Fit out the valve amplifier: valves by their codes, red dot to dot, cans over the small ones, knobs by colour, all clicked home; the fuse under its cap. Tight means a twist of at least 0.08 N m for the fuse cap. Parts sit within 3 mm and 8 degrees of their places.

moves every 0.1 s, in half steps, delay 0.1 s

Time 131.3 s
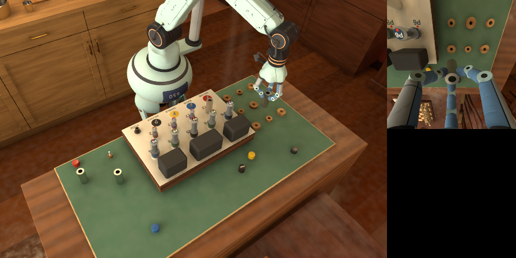C550 R569691461500600500600500509019t500484645i516510645m485509645e507606514

R399474496
R395478496
R393484494
R393490494
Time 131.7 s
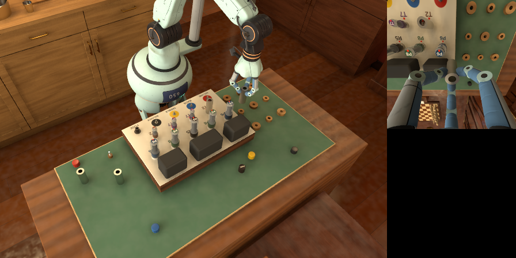C550 R546685460501600500600500509019t500484645i516510645m485509645e492598521

R391496494
R395502494
R393508494
R393516494
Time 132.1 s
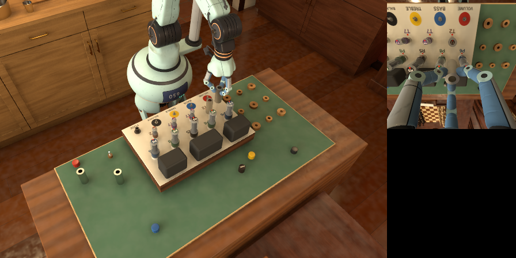C550 R522685459500600500600500509019t500484645i516510645m485509645e483594529

R403526495
R417534494
R448534496
R476530498
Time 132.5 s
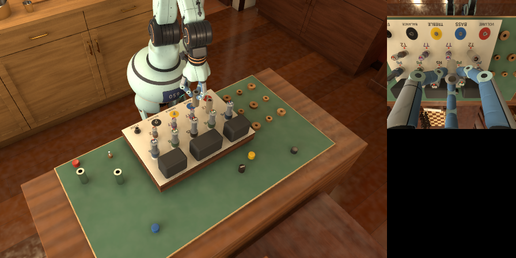C550 R503691458500600500600500509019t500484645i516510645m485509645e479592533

R492518499
hold
R500500500
hold
hold
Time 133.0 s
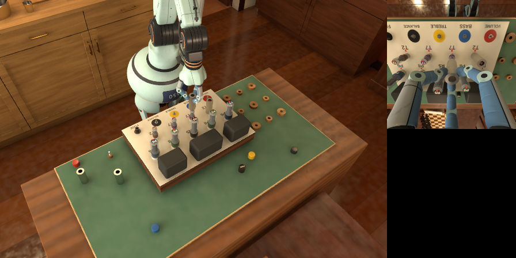C550 R501694458500600500600500509019t500484645i516510645m485509645e479593532

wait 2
R502506500
R502514498
R500528498
R500540500
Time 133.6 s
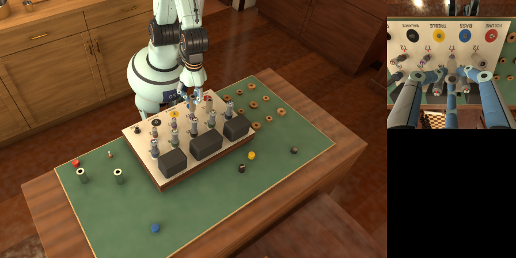C550 R501696458499600500600501509019t500484645i516510645m485509645e479593531

R500546500
R500548500
R500546500
R500544502
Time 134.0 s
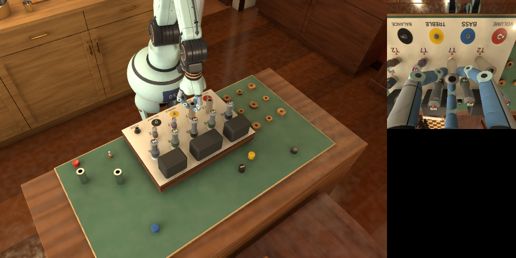C550 R501707457499600500600501509019t500484645i516510645m485509645e481594526

R500540502
R500534500
R498528502
R498532500
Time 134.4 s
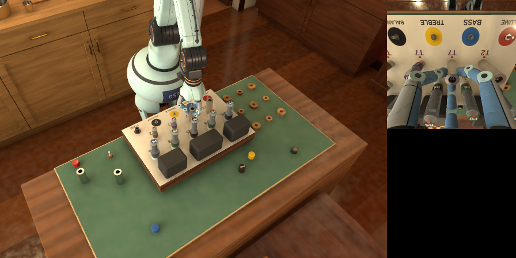C550 R501713458500600499600500509019t500484645i516510644m485509645e482595522

R500532500
hold
hold
R500510500
R500494500
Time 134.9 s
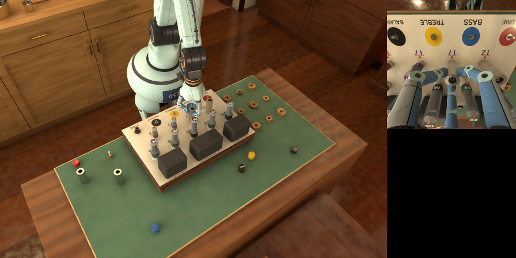C550 R501713458500600499600500509019t500484644i516510644m485509645e482595522

R500494500
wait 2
R500498500t500517491i478487486m523487486
R500502500t500501500i499500500m501500500
Rt500498500i501501500m499501500
Rt500496500i503502500m497502500
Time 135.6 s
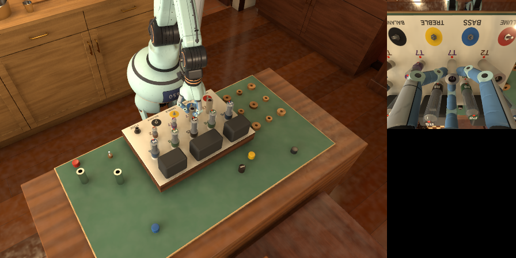C550 R501712457500600500600500509021t500483645i517510645m485509646e482595522

Rt500489500i509505500m491505500
R500496500t500485500i512507500m487507500
R500474500t500489501i509504501m490505501
R496452498t500495501i504502501
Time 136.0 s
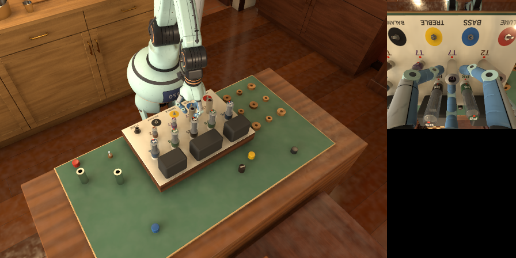C550 R501712457500600500600500509040t500472646i524515646m477514646e482595522

R481434483
R465426465
R448440446
R435458433500502500500
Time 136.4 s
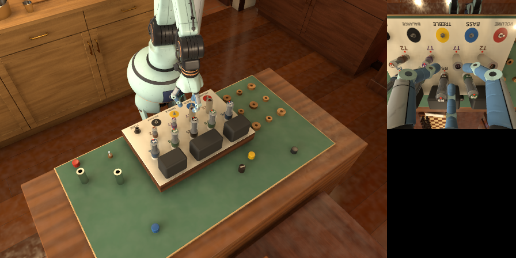C550 R497699454500600500600500509050t500467647i529517646m471516647e480594527

R428474427
R426482427
R426492427
R428502429
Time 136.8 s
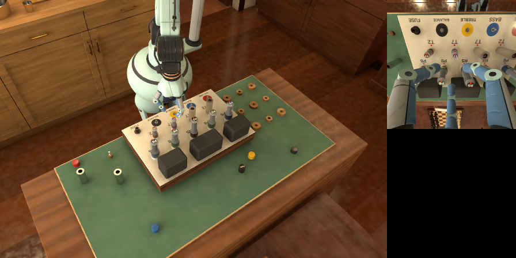C550 R482691439500600500600500508050t500467647i529517646m471516647e478596519

R426510427
R426516427
R428522429
R428530429
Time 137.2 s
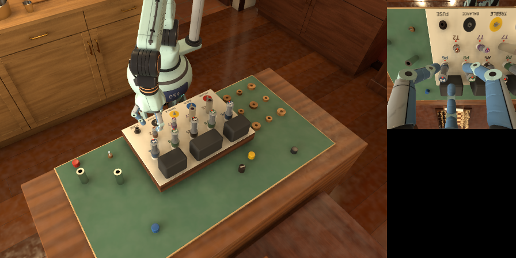C550 R466693423500600500600500508050t500467647i529517646m471516647e474602504

R430538429
R433542433
R435546437
R435552437
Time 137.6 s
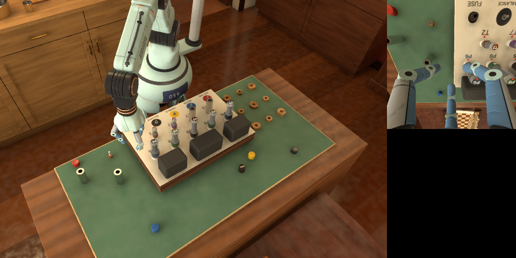C550 R451700408500600501600500508050t500467647i529517646m471516647e467612489

R444558444
R456558455
R474548474
R487534489
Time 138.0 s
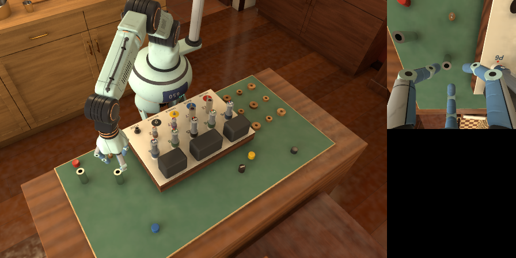C550 R438712395500600501600500508050t500467647i529517646m471516647e459626476

R498516496
hold
hold
hold
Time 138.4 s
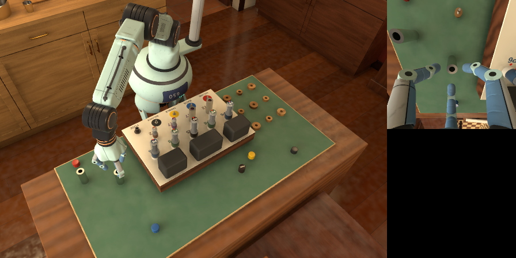C550 R436717394500600500600500508050t500467647i529517646m471516647e458629474

hold
R500526500t500512500i490494500m510494500
R500550500
R500550498t500512500i490494500m511494500
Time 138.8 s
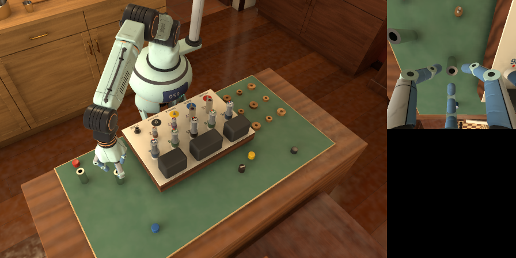C550 R436721394500600500600500508040t500473647i524514647m475514647e458629473

R500534498t500504499i495497498m505497498
R502518500t500515493i481489490m519489490
Rt500504500i496498500m502499500
R500500500t500511495i487492493m514492493
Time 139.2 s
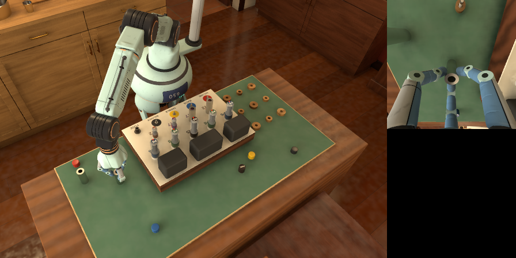C550 R437727394500600500600500508021t500482645i516510645m484509645e458632471

Rt500524486i472483479m530484479
Rt500533476i462477464m540478463
R500498502t500532477m539478464
R507480510t500531478
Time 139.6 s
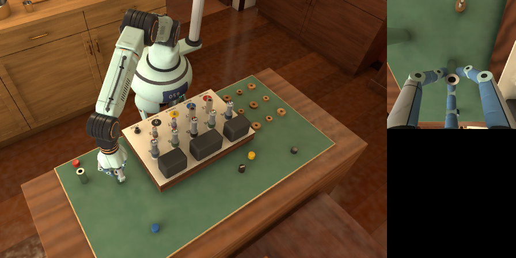C550 R437727394500600500600500508019t500484645i515510645m485509645e458632471

R513458519
R529444538
R542438557
R549438564
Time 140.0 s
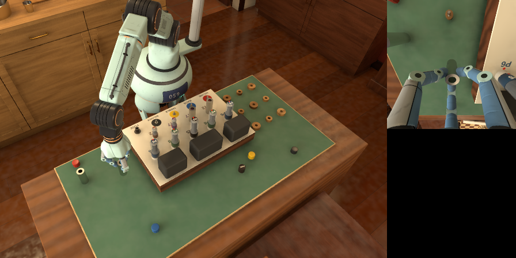C550 R441717400500600499600501508019t500484645i515510645m485509645e461625477

R551438568
R551440568
R551440568
R551440568
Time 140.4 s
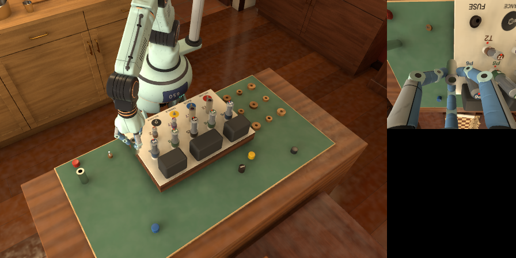C550 R452704415499600499600501508019t500484645i515510645m485509645e468610492

R551442568
R549452566
R545466561
R531490542
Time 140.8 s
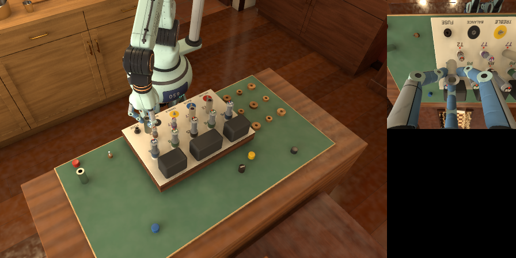C550 R463693429499600499600501508019t500484645i515510645m485509645e473600508

R516510521
R504514506
hold
R500500500
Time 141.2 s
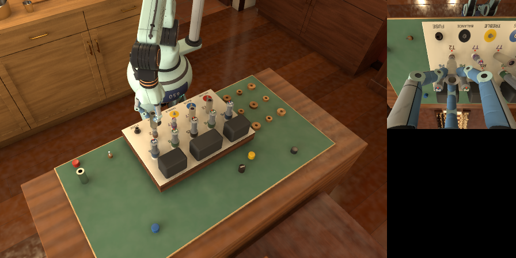C550 R466694434499600500600501508019t500484645i515510645m485509645e475598513

hold
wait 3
R502508498
R502516498
R502530498
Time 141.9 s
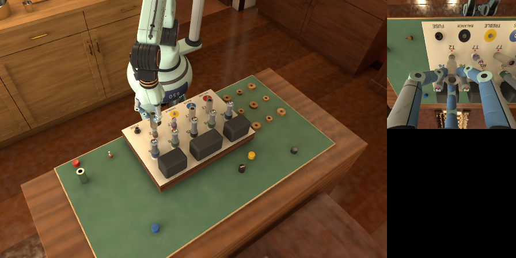C550 R466695434500600500600500508019t500484645i515510645m485509645e475598513

R500540500
R500546500t500530480m539477464
R500548502
R500548502
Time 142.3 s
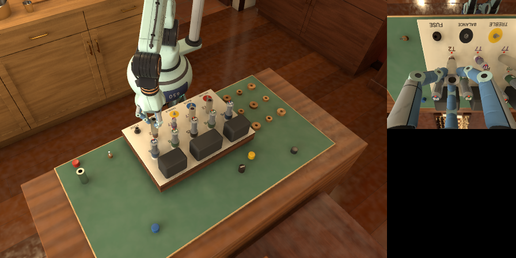C550 R467703433500600500600500508019t500484645i515510645m485509645e475599509

R500546500
R500540500
R500532500
R500530502
